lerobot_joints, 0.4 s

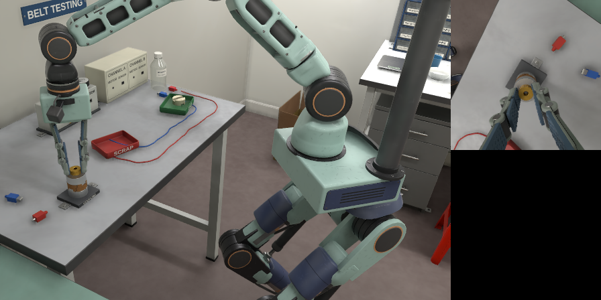R joints 24 43 28 77 -20 65 -86, 612 -68 93, 0 1 -100, 100 3 0, 23. Torso joints 220. Base. Camera 576 816 659, -30 -80 -52, -95 31 6
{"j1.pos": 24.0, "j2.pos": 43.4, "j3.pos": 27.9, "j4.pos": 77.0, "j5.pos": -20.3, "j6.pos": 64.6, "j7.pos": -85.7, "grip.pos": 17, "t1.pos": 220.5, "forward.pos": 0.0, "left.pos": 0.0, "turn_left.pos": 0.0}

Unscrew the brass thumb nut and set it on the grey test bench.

{"j1.pos": 30.5, "j2.pos": 46.1, "j3.pos": 39.2, "j4.pos": 77.6, "j5.pos": -29.4, "j6.pos": 66.4, "j7.pos": -129.2, "grip.pos": 13, "t1.pos": 220.2, "forward.pos": -0.1, "left.pos": 0.0, "turn_left.pos": 0.0}
